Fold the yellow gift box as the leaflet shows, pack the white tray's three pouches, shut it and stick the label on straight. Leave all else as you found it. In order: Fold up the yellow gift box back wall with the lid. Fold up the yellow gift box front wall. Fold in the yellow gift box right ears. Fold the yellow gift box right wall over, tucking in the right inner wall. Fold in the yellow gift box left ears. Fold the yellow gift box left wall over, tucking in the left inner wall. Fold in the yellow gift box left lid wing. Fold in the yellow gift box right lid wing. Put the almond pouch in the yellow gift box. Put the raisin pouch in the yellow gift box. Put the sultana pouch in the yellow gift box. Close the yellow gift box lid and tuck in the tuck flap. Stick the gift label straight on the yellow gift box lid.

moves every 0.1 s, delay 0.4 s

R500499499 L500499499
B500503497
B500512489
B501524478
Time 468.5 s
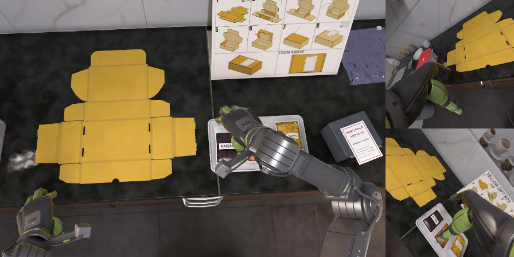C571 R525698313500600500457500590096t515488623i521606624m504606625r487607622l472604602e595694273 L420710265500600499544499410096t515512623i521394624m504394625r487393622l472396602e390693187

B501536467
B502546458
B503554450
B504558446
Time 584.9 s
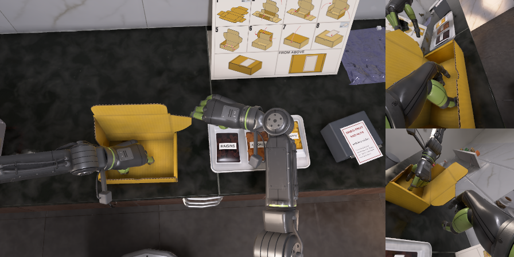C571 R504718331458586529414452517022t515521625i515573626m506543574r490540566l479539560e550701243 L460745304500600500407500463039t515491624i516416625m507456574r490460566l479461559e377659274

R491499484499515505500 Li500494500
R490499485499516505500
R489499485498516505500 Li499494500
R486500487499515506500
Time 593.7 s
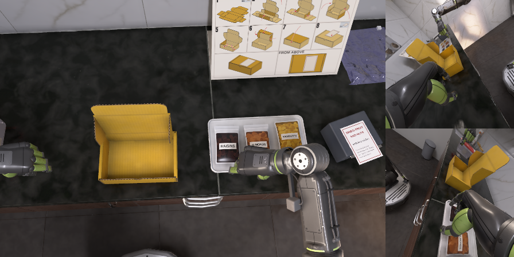C571 R539729296499600500402499519041t515508625i515585625m506544574r490540566l479539560e571698224 L400720295521598503403521487018t515476624i515431625m507456574r490460566l478461559e328665231

B507452536
B508445541
B509443542
B509446541
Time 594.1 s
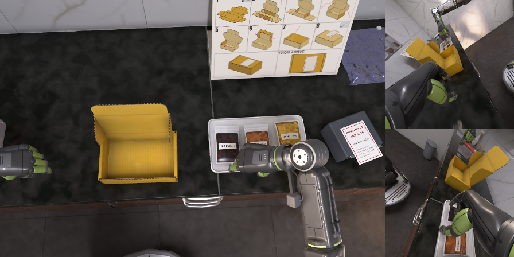C571 R541729299500600500401500515041t515508625i515585625m506544574r490540566l479539560e579698230 L402720293522598504404522483018t515476624i515431625m507456574r490460567l478461559e336665225

B508452537
B506462529
B504473520
B502486510
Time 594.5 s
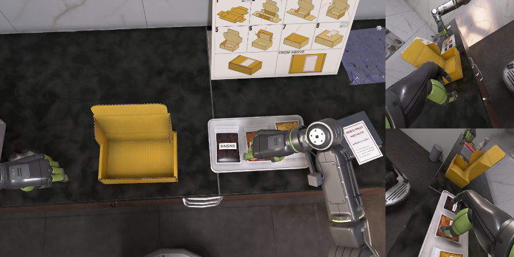C571 R552729310499600500400499503041t515508625i515585625m506544574r490540566l479539560e596698246 L415720287520598506407521471018t515476624i515431625m507456574r490460567l478461559e356665210

hold
hold
hold
hold
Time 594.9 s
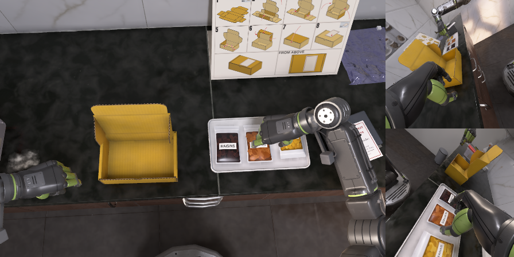C571 R556729318499600500400499494041t515508625i515585625m506544574r490540566l479539560e604698256 L422720284519598508409521464018t515476624i515431625m507456574r490460567l478461559e367665204

hold
hold
hold
hold
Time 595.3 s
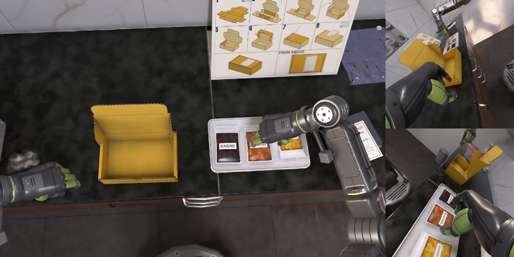C571 R555729318499600500400499494041t515508625i515585625m506544574r490540566l479539560e604698255 L420720283520598508409522464018t515476624i515431625m507456574r490460567l478461559e367665204

hold
Rt500499500i500502501m500500502
Rt500494500i502508501m499501515r500499505l500499501
Rt500487500i504515500m498519538r499505532l502496516
